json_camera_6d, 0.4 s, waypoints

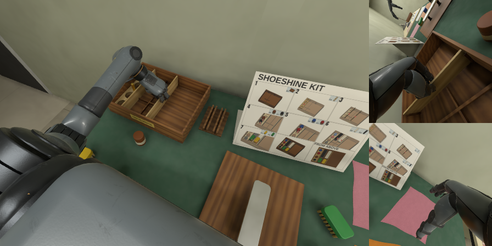R 653 197 367, 0 56 83, 48 -73 49, 96, tips 17 -13 122, 29 106 123, 6 107 125, -18 107 121. L -107 -109 784, 14 33 93, -87 -41 27, 0, tips 17 -37 123, 24 -54 124, 6 -53 124, -14 -42 56. Base. Head 29 56. Camera 662, 0 -56 -83
{"right": {"position": [0.653, 0.197, 0.367], "rotation": [-0.879, -0.396, 0.266, 0.478, -0.729, 0.491], "gripper": 0.096, "thumb": [0.017, -0.013, 0.122], "index": [0.029, 0.106, 0.123], "middle": [0.006, 0.107, 0.125], "ring": [-0.018, 0.107, 0.121]}, "left": {"position": [-0.107, -0.109, 0.784], "rotation": [-0.470, 0.852, -0.230, -0.872, -0.408, 0.270], "gripper": 0.000, "thumb": [0.017, -0.037, 0.123], "index": [0.024, -0.054, 0.124], "middle": [0.006, -0.053, 0.124], "ring": [-0.014, -0.042, 0.056]}, "base": [0.000, 0.000, 0.000], "head": [0.498, 0.978]}

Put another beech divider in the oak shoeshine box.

{"right": {"position": [0.653, 0.197, 0.367], "rotation": [-0.879, -0.396, 0.266, 0.478, -0.729, 0.491], "gripper": 0.096, "thumb": [0.017, -0.013, 0.122], "index": [0.029, 0.106, 0.124], "middle": [0.006, 0.107, 0.125], "ring": [-0.018, 0.107, 0.121]}, "left": {"position": [-0.107, -0.105, 0.790], "rotation": [-0.469, 0.853, -0.229, -0.872, -0.408, 0.270], "gripper": 0.000, "thumb": [0.021, -0.065, 0.109], "index": [0.023, -0.040, 0.117], "middle": [0.006, -0.039, 0.116], "ring": [-0.013, -0.042, 0.057]}, "base": [0.000, 0.000, 0.000], "head": [0.498, 0.978]}
